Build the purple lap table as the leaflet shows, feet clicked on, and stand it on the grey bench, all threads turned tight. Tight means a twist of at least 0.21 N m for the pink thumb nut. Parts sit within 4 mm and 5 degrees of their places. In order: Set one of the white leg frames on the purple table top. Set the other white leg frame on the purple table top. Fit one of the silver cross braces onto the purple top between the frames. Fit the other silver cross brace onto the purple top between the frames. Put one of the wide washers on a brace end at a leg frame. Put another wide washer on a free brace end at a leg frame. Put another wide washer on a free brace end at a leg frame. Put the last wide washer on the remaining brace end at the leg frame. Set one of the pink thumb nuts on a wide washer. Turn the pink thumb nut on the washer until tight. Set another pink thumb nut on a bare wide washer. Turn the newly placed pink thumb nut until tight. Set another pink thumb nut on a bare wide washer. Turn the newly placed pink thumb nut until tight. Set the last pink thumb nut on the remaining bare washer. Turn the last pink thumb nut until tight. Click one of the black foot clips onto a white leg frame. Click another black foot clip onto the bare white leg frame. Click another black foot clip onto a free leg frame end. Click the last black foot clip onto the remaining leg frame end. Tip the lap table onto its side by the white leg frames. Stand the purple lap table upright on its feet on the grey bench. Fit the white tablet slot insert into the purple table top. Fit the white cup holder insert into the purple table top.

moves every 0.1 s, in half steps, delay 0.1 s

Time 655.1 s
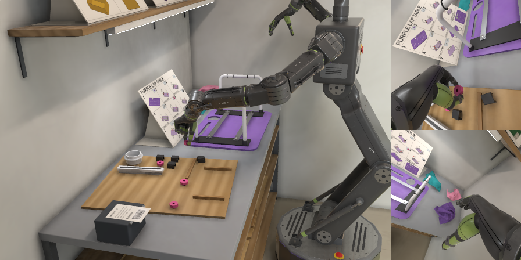C522 R613584802500600500409500542096t515488623i521606624m504606625r487607622l472604602e690583818 L488659637487599493540499408014t515474624i515435625m506456563r490458557l478459551e570597588

L549414555488482499500
L551416557484482499500
L551418561482480500500
L552422563480478500500
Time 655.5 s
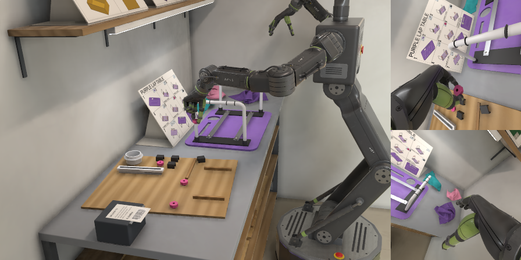C522 R613584802500600500409500542096t515488623i521606624m504606625r487607622l472604602e690583818 L499640649489597480552488415014t515474624i515435625m506455563r490458556l478458551e570591586

L556428563480478502500e464488537
L558434568482476504500
L564446572487474505500
L569466575496474504500
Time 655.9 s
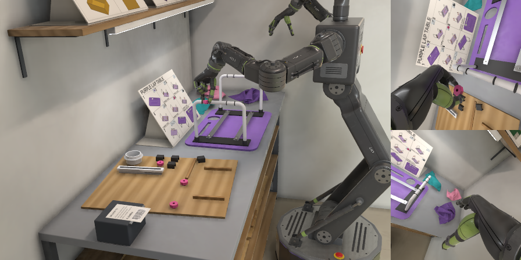C522 R613584802500600500409500542096t515488623i521606624m504606625r487607622l472604602e690582818 L511625663491593464566479428014t515474624i515435625m506455563r490458556l478458551e561589596

L570496573505472507500
L570526567513472507500
L565554554520472506500
L559574540524474506500
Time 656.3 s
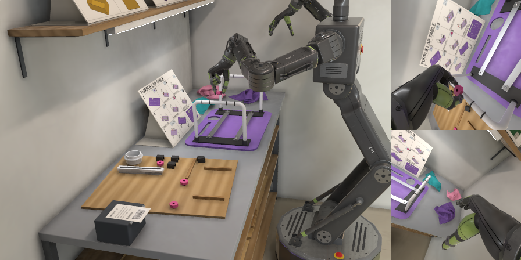C522 R613584802500600500409500542096t515488623i521606624m504606625r487607622l472604602e690582818 L526626679494595468581486443014t515474624i515434625m506455563r490458556l478458551e557596606

L552588525524476504500e516548497
L545596512522478502500e523546490
L538600502518480502500
L533600493512480503500
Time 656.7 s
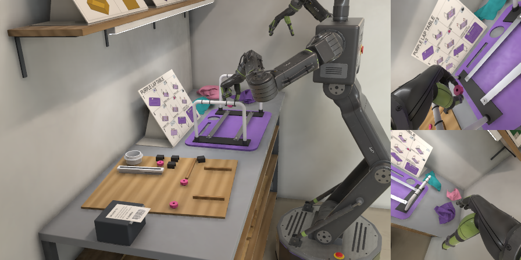C522 R613584802500600500409500542096t515488623i521606624m504606625r487607622l472604602e690582818 L537647685495598483590497457014t515474624i515434625m506455563r490458556l478458551e562607604

L524594482506482503500
L514584475504488500500
L506560474502492500500
L500536476
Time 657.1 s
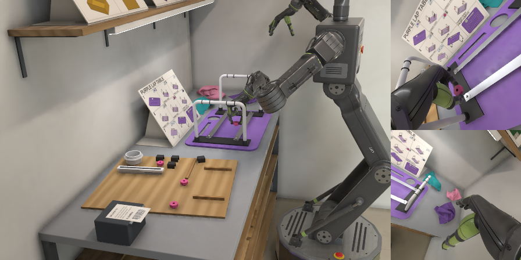C522 R613584802500600500409500542096t515488623i521606624m504606625r487607622l472604602e690582818 L541667681496599487595500468014t515474624i515435625m506455563r490458556l478458551e568614601

L498518482
L499508488
hold
L500498498
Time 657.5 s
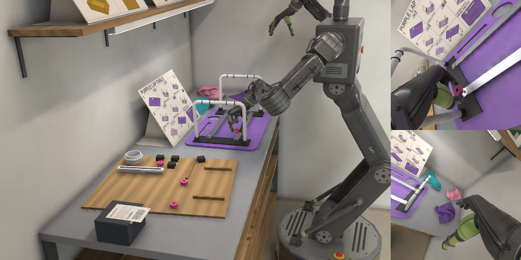C522 R613584802500600500409500542096t515488623i521606624m504606625r487607622l472604602e690582818 L541671678496599487595500469014t515474624i515435625m506455563r490458556l478458551e569614599

hold
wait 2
L500502498
L500508498
L500510498
